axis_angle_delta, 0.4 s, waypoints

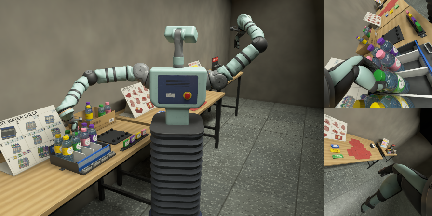R 380 -409 612, 0 0 -100, 100 0 0, 81, tips 13 -10 103, 18 89 104, 3 90 105. L -204 584 158, -2 0 -100, -99 -14 1, 23, tips 13 -20 105, 18 -57 106, 3 -54 105. Base. Camera -1565 -8 759, 95 6 -30, 7 -100 0

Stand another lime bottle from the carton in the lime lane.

right position: 0.0 0.0 0.0; rotation: 0.03 0.98 -0.22 0.3; thumb: 0.0 0.0 0.0
left position: 0.0 0.0 0.8; rotation: 0.74 -0.66 0.15 0.2; gripper: 3.1; thumb: 0.0 0.5 0.0; index: 0.0 -0.5 0.0; middle: 0.0 -0.6 0.0
base: 0.0 0.0 0.0
